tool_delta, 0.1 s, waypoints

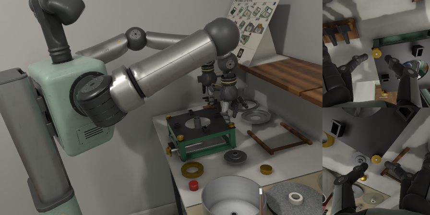R 210 498 973, 0 100 0, 64 1 76, 38, tips 0 -29 144, 23 102 129, 0 27 146, -23 100 131. L 165 501 1195, 0 100 0, -5 0 -100, 38, tips 0 29 145, 23 -103 129, 0 -27 146, -23 -100 131. Base. Camera 1448, -7 38 92, 99 17 0

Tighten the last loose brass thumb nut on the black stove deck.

R500500500500500500499t500500500i500500500m500500500r500502499 L500500500500500499499t500500499i500500501m500500500r500497497 B500500500
